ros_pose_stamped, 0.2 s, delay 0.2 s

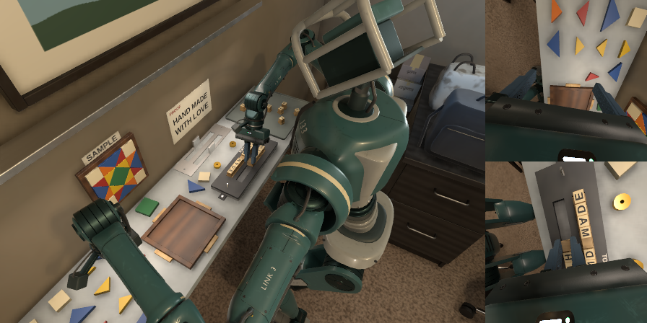R 320 -44 49, -12 37 -92, 99 0 -12, 17. L 335 484 164, 1 0 -100, 99 -16 1, 110. Base. Camera -19 585 802, 35 -59 -73, -87 -50 -1
right_pose: {position: {x: 0.3201, y: -0.0438, z: 0.0487}, orientation: {x: -0.700, y: -0.687, z: -0.090, w: 0.175}}
right_gripper: {position: 0.0170}
left_pose: {position: {x: 0.3353, y: 0.4841, z: 0.1640}, orientation: {x: 0.762, y: 0.648, z: 0.004, w: 0.002}}
left_gripper: {position: 0.1100}
base: {forward: 0.0000, left: 0.0000, turn_left: 0.000}

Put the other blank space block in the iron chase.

right_pose: {position: {x: 0.3188, y: -0.0465, z: 0.0424}, orientation: {x: -0.695, y: -0.694, z: -0.120, w: 0.146}}
right_gripper: {position: 0.0090}
left_pose: {position: {x: 0.3352, y: 0.4841, z: 0.1642}, orientation: {x: 0.762, y: 0.648, z: 0.004, w: 0.002}}
base: {forward: -0.0001, left: 0.0000, turn_left: 0.000}
